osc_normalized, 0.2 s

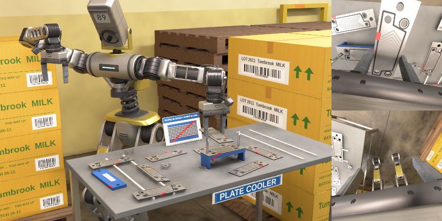R 397 -69 328, 0 0 -100, 0 -100 0, 110. L 294 642 163, 0 0 -100, 76 -64 0, 57. Base. Camera 1738 1299 658, -83 -50 -25, -51 86 -2

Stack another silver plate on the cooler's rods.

[0.000, 0.000, 0.000, 0.000, 0.000, 0.000, -1.00, -0.116, 0.003, 0.003, -0.004, 0.002, -0.436, 0.29, 0.000, 0.000, 0.000]
